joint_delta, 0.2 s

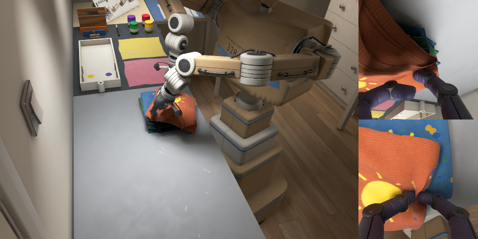R joints 123 12 -118 116 -59 17 -41, 339 -136 840, 0 0 -100, -61 -79 0, 0, tips 0 -10 143, 0 7 142. L joints 104 -2 -107 66 -49 20 -3, 482 -57 845, 9 -46 -88, 98 18 0, 0, tips 0 0 147, 0 -11 108. Torso joints 389. Base. Camera 946 727 1584, -45 -61 -65, -82 57 4

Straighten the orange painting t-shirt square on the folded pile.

R502502501498500503497499t500522487i500469480 L505503503502498504499501t500502501i500500500
